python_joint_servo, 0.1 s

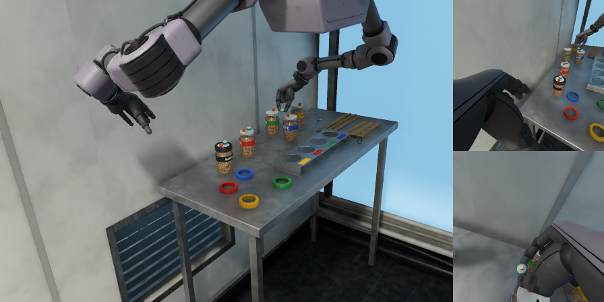R joints -18 36 99 46 -42 13, 393 -417 154, 0 31 -95, 99 -13 -4, 5, tips 14 31 124, 21 59 126, 5 45 63, -12 43 56, -28 40 51. L joints -15 64 116 100 -61 -18, 351 331 321, -32 -38 -87, -77 64 0, 96, tips 15 12 123, 26 -105 124, 5 -106 125, -16 -106 122, -40 -102 103. Torso joints 742. Base. Camera -558 982 687, 63 -67 -39, -75 -66 -7
right.servo_j([-0.309, 0.636, 1.721, 0.794, -0.726, 0.234])
right.gripper.move(0.005)
right.move_thumb(0.014, 0.031, 0.124)
right.move_index(0.021, 0.059, 0.126)
right.move_middle(0.005, 0.045, 0.063)
right.move_ring(-0.012, 0.043, 0.056)
right.move_little(-0.028, 0.040, 0.051)
left.servo_j([-0.258, 1.122, 2.020, 1.750, -1.058, -0.319])
left.gripper.move(0.096)
left.move_thumb(0.015, 0.012, 0.123)
left.move_index(0.026, -0.105, 0.124)
left.move_middle(0.005, -0.106, 0.125)
left.move_ring(-0.016, -0.106, 0.122)
left.move_little(-0.040, -0.102, 0.103)
torso.move(0.742)
base.move(0.000, 0.000, 0.000)

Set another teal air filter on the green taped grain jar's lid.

right.servo_j([-0.068, 0.671, 1.455, 1.167, -0.834, 0.024])
right.gripper.move(0.000)
right.move_thumb(0.017, 0.044, 0.120)
right.move_index(0.021, 0.046, 0.121)
right.move_ring(-0.012, 0.042, 0.056)
right.move_little(-0.027, 0.040, 0.051)
left.servo_j([-0.258, 1.124, 2.020, 1.752, -1.058, -0.320])
